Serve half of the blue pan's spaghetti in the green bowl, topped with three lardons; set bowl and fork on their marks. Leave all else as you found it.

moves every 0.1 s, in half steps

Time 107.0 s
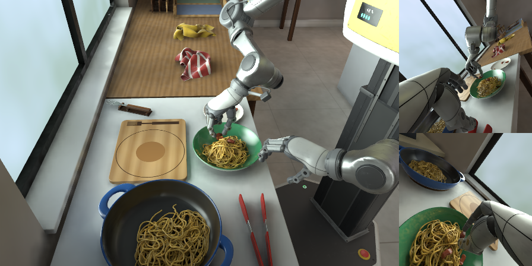C541 R520656428500600499403500475009t516532634i517568635m507547572r489545564e539600523 L554639377468591528567543440069t512492634i525406635m506406635r488406631e659596299

R514500480502548501500t501508498m500501498r500500498
R510500485502534501500t501508498
R507500492502522501500
Rt501507499i500494499
Rt501505499i500496499m500499501r500500501
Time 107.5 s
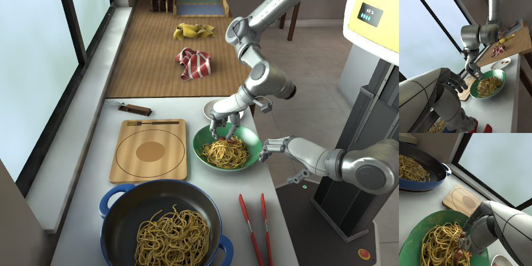C541 R522656425500600500400500503009t516532634i517568635m507548570r489545562e543610512 L554639377468590528567543440069t512492634i525406635m506406635r488406631e659596299

Rm500499502r500500502
hold
R504502500m499500502r500499502
R518510498
R529516496
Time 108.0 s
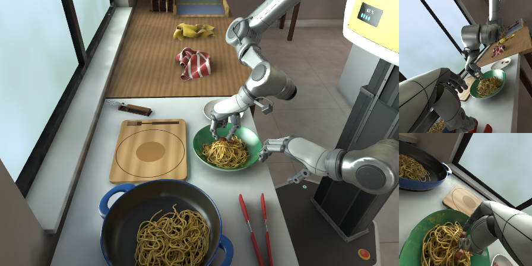C541 R523657424500600500400500502009t516532634i517568636m507547572r489545565e544610512 L554639377468590528567543440069t512492634i525406635m506406635r488406631e659596299

R529520496e512512492
R522524498e508508495
R513524501e507506498
R506524502e508504501
R502524501e506504500
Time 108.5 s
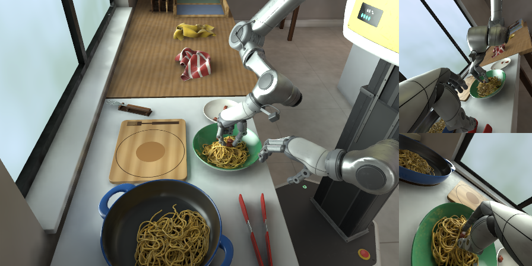C541 R527663424500600500400500502009t516532634i517568635m507547573r489544565e547613511 L554639377468590528567543440069t512492634i525406635m506406635r488406631e659596299

R502520501e504502500
Re502502501
R501510503t501507499i501495499
Ri501494499
Rt501508498i501493498m500500499r500501499
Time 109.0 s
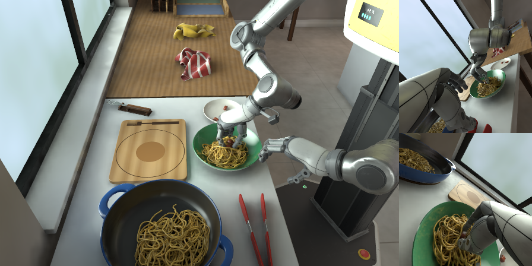C541 R527664423499600500400499503010t515531635i517567635m507547573r489544565e547613511 L555639377468590528567543440069t512492634i525406635m506406635r488406631e659596299

R501508503t501509498
Rt501509498m500500498r500501498
Rt501507498i501496499m501500500r499500500
Rt500501499i500502500m500500502r500499504
Rt499496500i499507501m500497505r500499506
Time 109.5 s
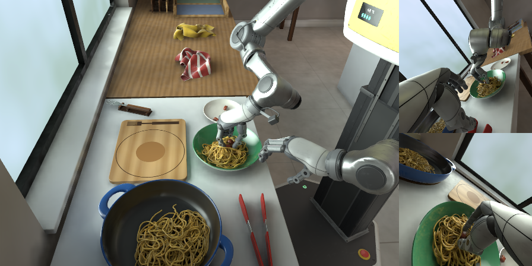C541 R527664423499600500400499503010t515531634i517567635m507547572r489545564e547613511 L555639377468590528567543440069t512492634i525406635m506406635r488406631e659596299

Rt499495500i499508501m499500508r500499506
Rt499495500i499509501m500500506r500499504
Ri499510501
Rt500499500i499510502m500501502
Ri499509502
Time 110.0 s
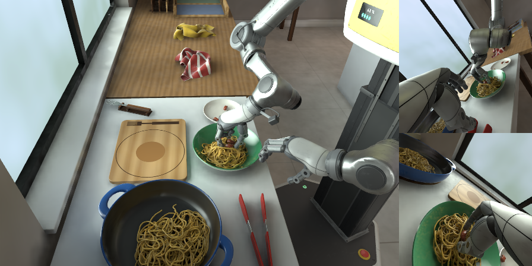C541 R527665423499600500400499503018t514525634i517572634m507547580r489543571e547613511 L555639377468590528567543440069t512492634i525406635m506406635r488406631e659596299

R499496502i499509502
R499484502
R499476502
R501470503
R500460504i500499500e487490501
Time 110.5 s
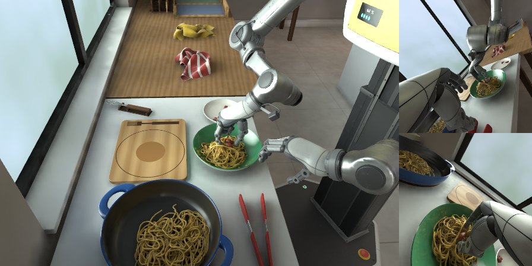C541 R527660424500600500400500503022t514526634i516581636m507547580r489543571e547613511 L554639377468590528567543440069t512492634i525406635m506406635r488406631e659596299

R500450511i500495499e483486506
R491460539500496500500e485474539
R481482572500490500500i500496499e492458581
R478504584500488500500e501450597
R481518576500490500500e507454586
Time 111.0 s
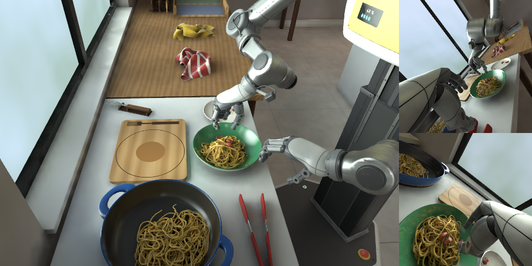C541 R524654435500600500400500497020t514526634i516576635m507547580r489543571e544605525 L554639377468590528567543440069t512492634i525406635m506406635r488406631e659596299

R488528553500494500500i500499500e511470556
R494530528e508488529
R499520508
R501508503
hold
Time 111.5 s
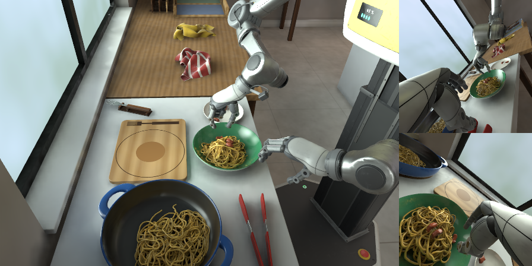C541 R522659443500600500400500494019t514526634i516576635m507547580r489543571e546601532 L554639377468590528567543440069t512492634i525406635m506406635r488406631e659596299

hold
R500512500499494502500
R497524497499490502500
R497530497500488500500
R497532497498488499500
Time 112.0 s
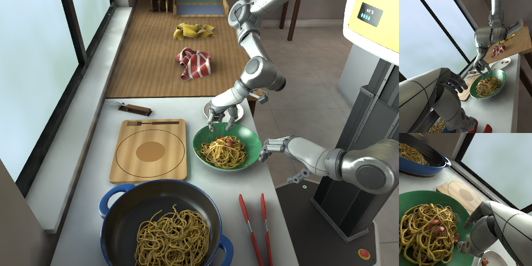C541 R522664442499600500401500489019t514526634i516576635m507547580r489543571e547601533 L554639377468590528567543440069t512492634i525406635m506406635r488406631e659596299

R500530500
R501526503
R502522501e500502496
R502520501e498502495
R500512500e499502497
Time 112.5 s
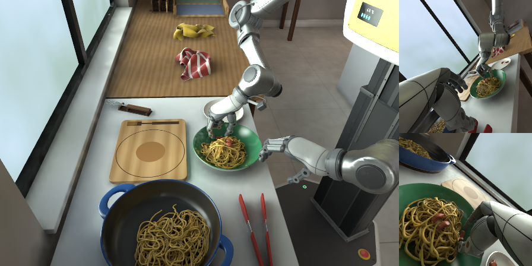C541 R521670442499600499401499485019t514526634i516574635m507547580r489543571e547601533 L554639377468590528567543440069t512492634i525406635m506406635r488406631e659596299

hold
hold
Ri499504501
hold
Ri499505501
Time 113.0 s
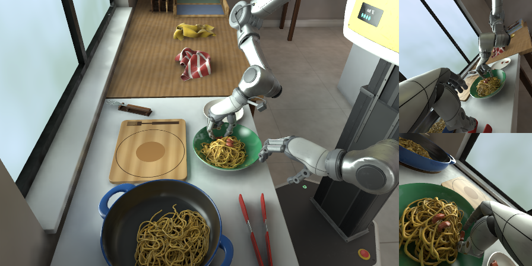C541 R521671442499600499401499485018t514526634i517572635m507547580r489543571e547602533 L555639377468590528567543440069t512492634i525406635m506406635r488406631e659596299

Rt500503500i499501501
Rt501506500i500498501
hold
Rt501505500i500496500
Rt501505500i500496500
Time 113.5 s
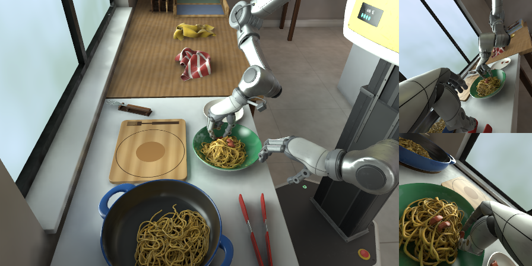C541 R521671442499600499401499485011t515531634i517569635m507547580r489543571e547602533 L554639377468590528567543440069t512492634i525406635m506406635r488406631e659596299

Rt500504499i500497499m500500499
Rt501508498i501493498m500500497r500500497
Rt501509498i501492498
R503498503t501509498m500500496r500500497
R503484503500498500500t501508498m500500497r500500497
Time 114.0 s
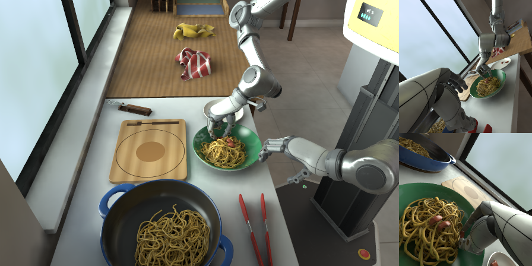C541 R521671442499600499401499485009t515532634i517568635m507548577r489543568e547602533 L554639377468590528567543440069t512492634i525406635m506406635r488406631e659596299

R501468503500494500500
R502450501500482500500t500506499i500495499m500500497r500500497
R501442498502468501500i500496499m500500497r500501498
R502442490500452500500t500505499e458434527
R502454477500440500500r500501500e452428520
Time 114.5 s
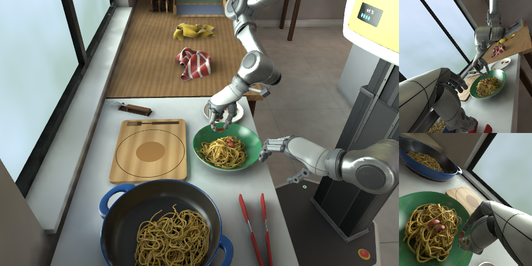C541 R521659441499600500407499464010t515532635i517569635m507548573r489544564e542592538 L554639377468590528567543440069t512492634i525406635m506406635r488406631e659596299

R502474467501432498500
R503490458501430498500
R504498456498430499500t501507498i501494498
R503498458498432499500t501507498
R502498460498438499500t501508498i501493498m500500499r500501499e447448471
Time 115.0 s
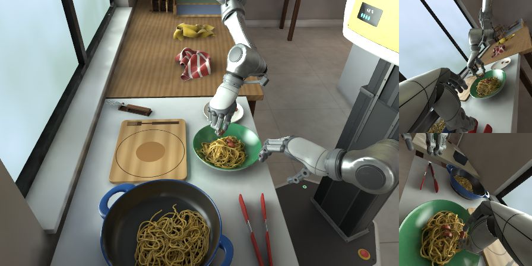C541 R522656431499600500444500417010t515532634i517568635m507548573r489545565e531579536 L554639377468591528567543440069t512492634i525406635m506406635r488406631e659596299

R502498467498446499500t501508498m500500498r500501498e450452468
R500498477500462500500t501508498
R501498485501476498500t501508498m500500498
Rt501507499r500500499
R503498499498496499500t500505499i500496499m500500501r500499500
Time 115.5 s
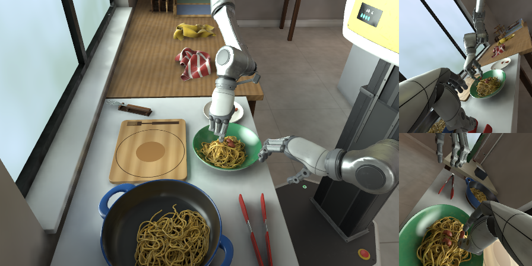C541 R522656425500600500471500404009t516532634i517568635m507548570r489546563e522571530 L554639377468590528567543440069t512492634i525406635m506406635r488406631e659596299

Rr500499501
Rm500500502r500499502
R502504501m500500502r500500502
R502514501
R502522501
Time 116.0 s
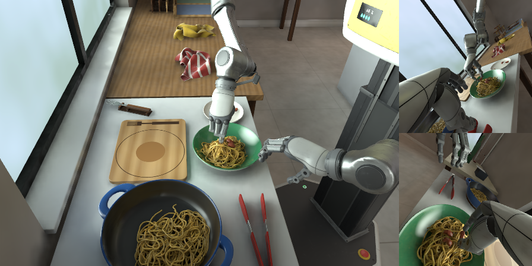C541 R522657425500600499472499404010t515532635i516569635m507547572r489545565e523572531 L554639377468590528567543440069t512492634i525406635m506406635r488406631e659596299

R502526501
R502526501
R502526501503500499500
R502522501
R502512501500500500500
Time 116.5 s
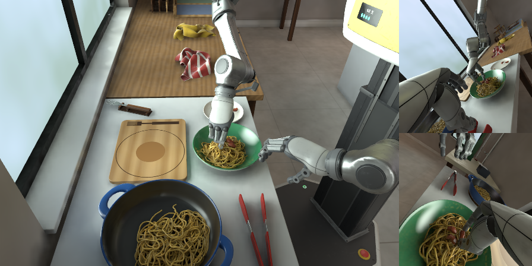C541 R522663425500600500472500404010t515532634i516569635m507547573r489545565e524576529 L555639377468590528567543440069t512492634i525406635m506406635r488406631e659596299

hold
Rt501506498i501494499
Rt501507498
Rt501508498i501493499m500500499r500500499
Rt501508498i501492498m500500498
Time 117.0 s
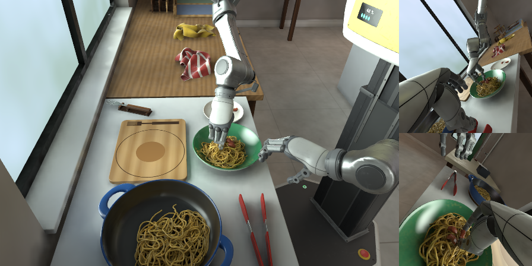C541 R522664425500600500472500404009t516532634i517569635m507547573r489545565e524577529 L554639377468590528567543440069t512492634i525406635m506406635r488406631e659596299

Rt500505499i500495499m499500500
Rt500500499i500501500m500499503r500499504
Rt499495500i500506500m500497505r500499506
Rt499494500i500507500m500500507r500499506
Rt499494500i499507500r500500504
